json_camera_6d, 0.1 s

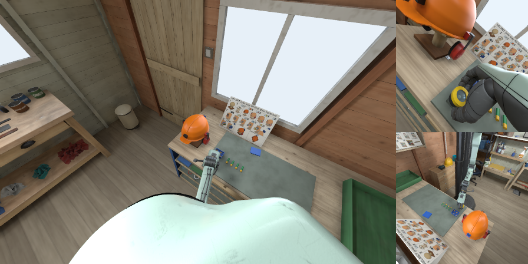R 95 222 996, 0 62 78, 35 -73 58, 60, tips 20 16 148, 31 95 150, 8 96 150, -13 48 80. Base. Head -36 52. Camera 981, 0 -62 -78
{"arm": {"position": [0.095, 0.222, 0.996], "rotation": [-0.936, -0.275, 0.220, 0.353, -0.731, 0.585], "gripper": 0.060, "thumb": [0.020, 0.016, 0.148], "index": [0.031, 0.095, 0.150], "middle": [0.008, 0.096, 0.150], "ring": [-0.013, 0.048, 0.080]}, "base": [0.000, 0.000, 0.000], "head": [-0.626, 0.902]}

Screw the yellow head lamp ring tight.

{"arm": {"position": [0.096, 0.222, 0.997], "rotation": [-0.987, -0.127, 0.095, 0.159, -0.776, 0.611], "gripper": 0.060, "thumb": [0.020, 0.016, 0.148], "index": [0.031, 0.096, 0.150], "middle": [0.008, 0.096, 0.150], "ring": [-0.013, 0.048, 0.080]}, "base": [0.000, 0.000, 0.000], "head": [-0.623, 0.902]}
